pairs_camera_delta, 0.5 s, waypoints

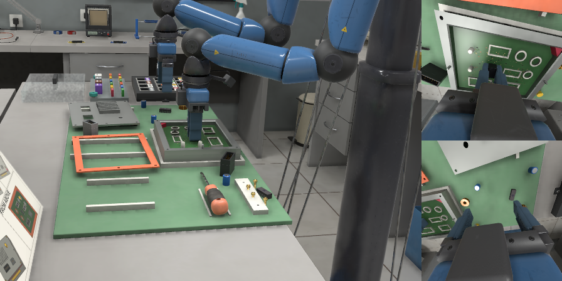R -134 -165 1520, -5 94 34, -21 -34 92, 94. L -41 -17 1303, -4 94 34, -20 -34 92, 17. Base. Camera 1342, 5 -94 -34

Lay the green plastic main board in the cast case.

R: position x=+0 y=+0 z=+0 | L: position x=-1 y=+15 z=+5 rotation rx=+0.1 ry=+0.0 rz=+0.1 grip=-17 | base forward=+0 left=+0 turn_left=+0.0
